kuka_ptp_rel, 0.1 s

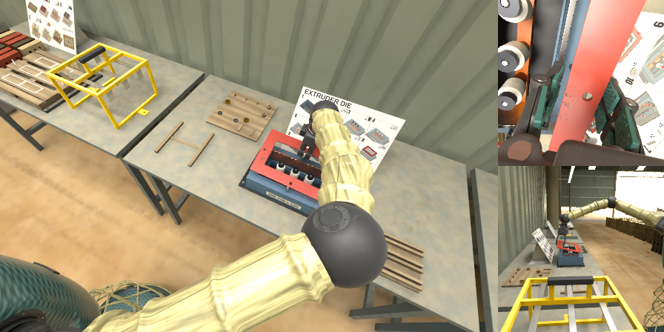R joints 125 47 32 75 -58 -57 -73, 896 -534 153, 20 2 -98, 97 -12 20, 49. Torso joints 650. Base. Camera 252 -478 863, 55 15 -82, 34 -94 5

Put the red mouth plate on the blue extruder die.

PTP_REL {A1 -0.83, A2 -0.47, A3 0.19, A4 -1.12, A5 0.86, A6 -1.08, A7 -0.59}
GRIP(9.5)
